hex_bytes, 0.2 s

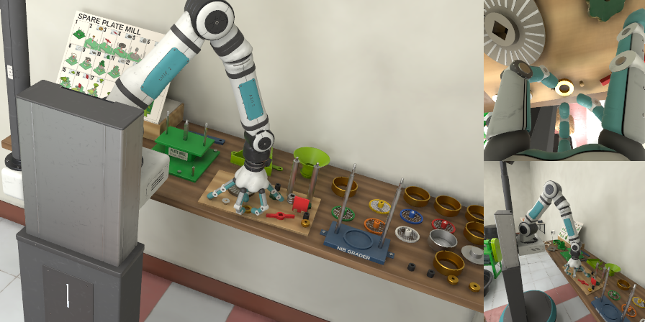R 160 1098 1481, 0 100 0, 11 0 -99, 43, tips 0 -29 132, 110 -36 131, 17 24 132, -17 24 133, -110 -36 131. Base. Camera 1119, 7 53 84, 99 -13 0

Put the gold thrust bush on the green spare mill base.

7FF7FD8878037EE7C5BB9800800800800800800800800800800800800800800800800800800
